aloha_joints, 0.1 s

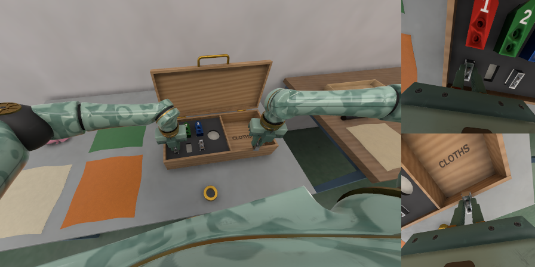R joints 88 72 -105 128 100 -89 104, 340 -310 130, 0 0 -100, -34 -94 0, 16. L joints 86 12 -108 90 -123 84 -129, 429 16 84, 0 0 -100, -10 -99 0, 16. Torso joints 386. Base. Head -14 54. Camera 120 -18 593, 56 -14 -81, -25 -97 0
[1.508, 0.208, -1.881, 1.571, -2.148, 1.459, -2.250, 0.14, 1.528, 1.259, -1.830, 2.235, 1.754, -1.547, 1.820, 0.14, 0.386, 0.000, 0.000, 0.000, -0.251, 0.950]

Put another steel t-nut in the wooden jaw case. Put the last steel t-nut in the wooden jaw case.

[1.502, 0.206, -1.884, 1.566, -2.152, 1.453, -2.248, 0.00, 1.529, 1.259, -1.830, 2.235, 1.755, -1.548, 1.820, 0.00, 0.386, 0.000, 0.000, 0.000, -0.250, 0.949]
